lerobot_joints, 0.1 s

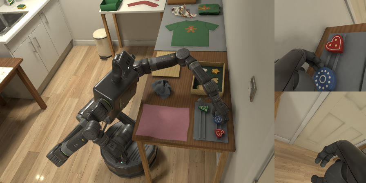R joints 135 91 -75 122 97 -95 28, 388 -390 189, 0 0 -100, 100 8 0, 25, tips 15 26 125, 24 67 126, 6 67 125, -10 40 66, -21 39 59. L joints 120 35 -107 74 91 -50 22, 704 179 32, 0 0 -100, -94 35 0, 54, tips 15 -10 125, 24 -79 126, 6 -79 126, -10 -41 66, -22 -39 60. Torso joints 124. Base. Camera 889 -725 1232, -47 52 -72, 82 55 -14
{"right_j1.pos": 134.7, "right_j2.pos": 91.2, "right_j3.pos": -74.7, "right_j4.pos": 122.3, "right_j5.pos": 96.7, "right_j6.pos": -95.4, "right_j7.pos": 27.8, "right_grip.pos": 27, "right_thumb_x.pos": 15.1, "right_thumb_y.pos": 26.5, "right_thumb_z.pos": 125.0, "right_index_x.pos": 23.8, "right_index_y.pos": 67.1, "right_index_z.pos": 125.6, "right_middle_x.pos": 6.0, "right_middle_y.pos": 66.8, "right_middle_z.pos": 124.9, "right_ring_x.pos": -10.1, "right_ring_y.pos": 40.1, "right_ring_z.pos": 65.6, "right_little_x.pos": -21.0, "right_little_y.pos": 39.0, "right_little_z.pos": 59.2, "left_j1.pos": 119.7, "left_j2.pos": 35.0, "left_j3.pos": -107.2, "left_j4.pos": 74.4, "left_j5.pos": 90.5, "left_j6.pos": -49.8, "left_j7.pos": 22.0, "left_grip.pos": 56, "left_thumb_x.pos": 15.2, "left_thumb_y.pos": -10.2, "left_thumb_z.pos": 124.6, "left_index_x.pos": 23.8, "left_index_y.pos": -79.2, "left_index_z.pos": 125.7, "left_middle_x.pos": 6.2, "left_middle_y.pos": -79.2, "left_middle_z.pos": 125.6, "left_ring_x.pos": -10.2, "left_ring_y.pos": -40.6, "left_ring_z.pos": 66.3, "left_little_x.pos": -21.7, "left_little_y.pos": -38.9, "left_little_z.pos": 59.7, "t1.pos": 124.0, "forward.pos": 0.0, "left.pos": 0.0, "turn_left.pos": 0.0}

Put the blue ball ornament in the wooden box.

{"right_j1.pos": 134.8, "right_j2.pos": 91.3, "right_j3.pos": -74.7, "right_j4.pos": 122.3, "right_j5.pos": 96.7, "right_j6.pos": -95.4, "right_j7.pos": 27.8, "right_grip.pos": 27, "right_thumb_x.pos": 15.2, "right_thumb_y.pos": 27.3, "right_thumb_z.pos": 124.1, "right_index_x.pos": 23.8, "right_index_y.pos": 67.0, "right_index_z.pos": 125.6, "right_middle_x.pos": 6.0, "right_middle_y.pos": 67.0, "right_middle_z.pos": 125.4, "right_ring_x.pos": -10.2, "right_ring_y.pos": 40.2, "right_ring_z.pos": 65.4, "right_little_x.pos": -20.6, "right_little_y.pos": 39.0, "right_little_z.pos": 59.1, "left_j1.pos": 119.7, "left_j2.pos": 35.0, "left_j3.pos": -107.2, "left_j4.pos": 74.4, "left_j5.pos": 90.5, "left_j6.pos": -49.8, "left_j7.pos": 22.0, "left_grip.pos": 41, "left_thumb_x.pos": 15.2, "left_thumb_y.pos": -14.2, "left_thumb_z.pos": 124.6, "left_index_x.pos": 23.8, "left_index_y.pos": -78.2, "left_index_z.pos": 125.7, "left_middle_x.pos": 6.3, "left_middle_y.pos": -76.2, "left_middle_z.pos": 125.6, "left_ring_x.pos": -10.3, "left_ring_y.pos": -40.7, "left_ring_z.pos": 66.3, "left_little_x.pos": -21.5, "left_little_y.pos": -38.8, "left_little_z.pos": 59.7, "t1.pos": 124.0, "forward.pos": 0.0, "left.pos": -0.1, "turn_left.pos": 0.0}
